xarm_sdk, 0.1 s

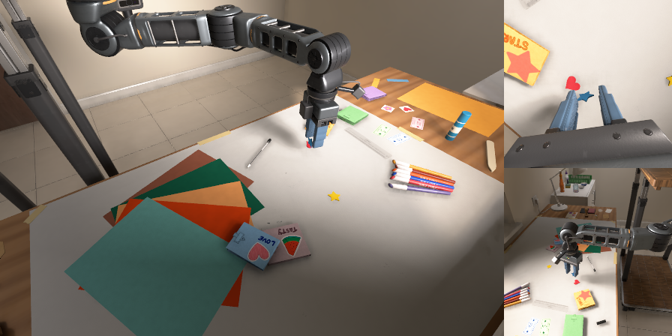R 650 -638 51, 3 -1 -100, -34 -94 0, 36. Camera 216 -990 468, 38 60 -71, 83 -56 -2
arm.set_servo_cartesian([649.9, -637.7, 50.9, -179.9, -2.1, -19.7])
arm.set_gripper_position(330)

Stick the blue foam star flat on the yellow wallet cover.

arm.set_servo_cartesian([677.0, -622.8, 50.8, -179.5, -0.7, -19.7])
